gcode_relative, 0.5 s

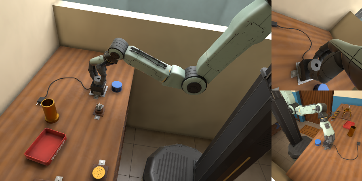R 657 -10 84, -1 0 -100, 87 -49 -1, 38, tips 20 27 148, 31 84 150, 7 84 150, -13 50 70. Camera 332 671 704, 13 -73 -67, -95 -28 11

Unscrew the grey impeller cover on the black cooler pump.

G91 G1 X-0.1 Y-0.2 Z0.3 A0.1 B-0.3 C34.2 S23.7
M100 (ring) 0.0 0.9 -1.5
